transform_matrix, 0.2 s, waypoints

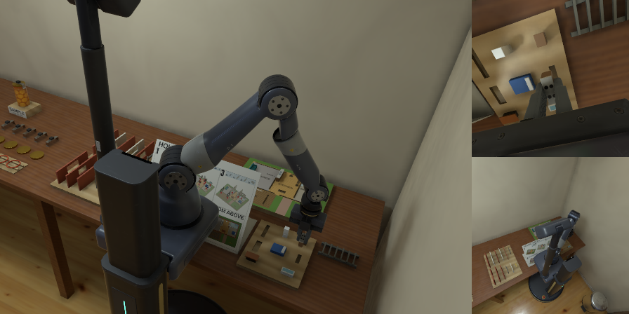R 240 -381 88, 0 0 -100, 1 -100 0, 15. Base. Camera -732 -497 1062, 76 30 -57, 42 -90 8
matrix: 1.000 0.014 -0.002 0.240 0.014 -1.000 0.001 -0.381 -0.002 -0.001 -1.000 0.088; gripper: 0.015
base: 0.000 0.000 0.000

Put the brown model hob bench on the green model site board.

matrix: 1.000 0.015 -0.002 0.282 0.015 -1.000 0.003 -0.367 -0.002 -0.003 -1.000 0.104; gripper: 0.000
